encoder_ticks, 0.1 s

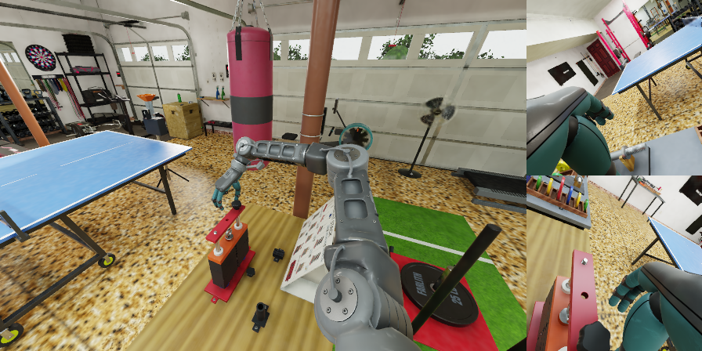R joints 44 111 -57 78 -37 72 102, 351 -678 335, 0 0 -100, 76 65 0, 55, tips 4 12 123, 24 82 125, 7 82 126, -10 40 66. L joints -10 76 18 137 45 -61 48, 499 340 366, 39 -1 -92, -92 0 -39, 96, tips 15 12 123, 21 -106 124, 4 -106 125, -13 -107 122. Torso joints 373. Base. Head -85 30. Camera 168 -90 803, 7 -86 -50, -100 -9 0
2548,3310,1403,2937,1632,2867,3209,55,4,12,123,24,82,125,7,82,126,-10,40,66,1940,2912,2253,3603,2555,1350,2595,96,15,12,123,21,-106,124,4,-106,125,-13,-107,122,373,0,0,2048,1080,2388

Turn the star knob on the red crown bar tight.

2561,3348,1370,2990,1653,2843,3207,62,12,5,124,23,82,125,7,82,126,-10,40,66,1939,2911,2255,3603,2556,1349,2593,96,15,12,123,21,-106,124,4,-106,125,-13,-107,122,373,0,0,2048,1082,2389
